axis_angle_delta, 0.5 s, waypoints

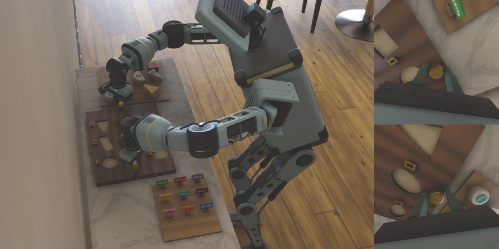R 632 -113 47, 0 -1 -100, 76 -65 1, 42. L 569 259 49, 0 0 -100, 59 81 0, 42. Base. Camera 478 1524 1441, -6 -73 -68, -100 7 1

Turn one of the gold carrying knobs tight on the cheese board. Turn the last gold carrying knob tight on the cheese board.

right position: 0.0 0.1 0.1; rotation: 0.00 0.01 1.00 59.4
left position: 0.1 0.0 0.1; rotation: 0.00 0.00 1.00 59.3
base: 0.0 0.0 0.0
